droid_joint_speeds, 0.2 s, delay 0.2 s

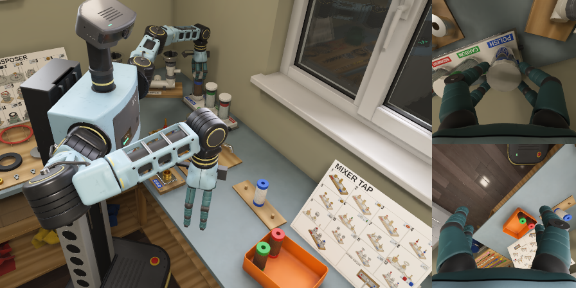R joints 147 59 -123 110 -59 99 135, 401 -265 402, 0 0 -100, 0 100 0, 112, tips 19 -66 131, 19 66 131, -19 66 131, -19 -66 131. L joints 75 103 -92 48 104 -80 -120, 183 775 177, 0 0 -100, -45 89 0, 45, tips 19 30 132, 19 -31 131, -19 -31 131, -19 32 131. Torso joints 718. Base. Camera 488 -850 1061, -9 77 -63, 98 17 8

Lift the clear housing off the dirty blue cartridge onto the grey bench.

[0.00, 0.01, 0.00, 0.00, 0.00, 0.00, 0.00, 0.00, 0.000, 0.000, 0.000, 0.000, 0.000, 0.000, 0.000, 0.000, 0.000, 0.000, 0.000, 0.000, 0.00, 0.01, 0.00, 0.02, 0.00, 0.00, 0.01, 0.77, -0.003, -0.055, -0.023, 0.000, 0.082, -0.041, 0.000, 0.086, -0.044, 0.000, -0.082, -0.044, 0.000, 0.000, 0.000, 0.00]
